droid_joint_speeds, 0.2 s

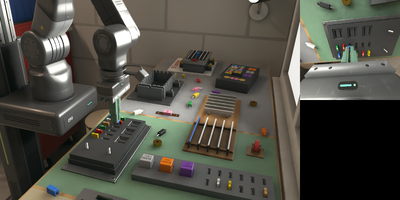R joints 11 30 116 0 34 -10, 371 -128 67, 0 0 -100, -1 -100 0, 4. Torso joints 419. Base. Camera 697 -773 466, -29 85 -43, 95 33 0

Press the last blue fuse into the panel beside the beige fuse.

[0.02, 0.08, 0.02, 0.04, -0.13, -0.06, 1.00, 0.000, 0.000, 0.000, 0.00]
